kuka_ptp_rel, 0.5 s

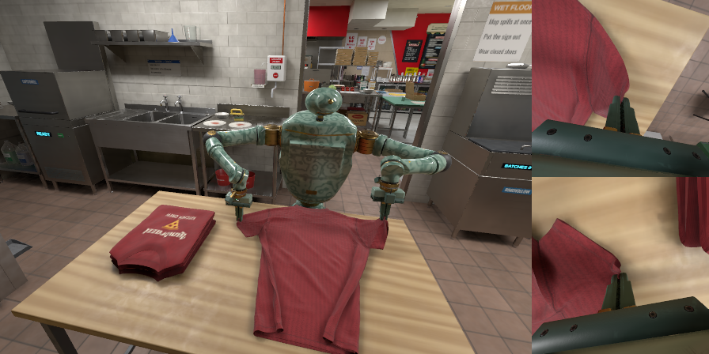R joints 105 65 -110 115 -124 83 27, 468 -315 815, 8 1 -100, 1 -100 -1, 3. L joints 92 67 -78 127 116 -112 -84, 449 292 905, 16 4 -99, -1 100 4, 3. Torso joints 233. Base. Camera 1337 -24 1467, -88 -17 -43, -20 98 2

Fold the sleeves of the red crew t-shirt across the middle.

R: GRIP(0.8)
L: PTP_REL {A1 16.64, A2 -19.46, A3 -9.76, A4 2.49, A5 10.63, A6 -11.46, A7 26.90}
L: GRIP(1.6)
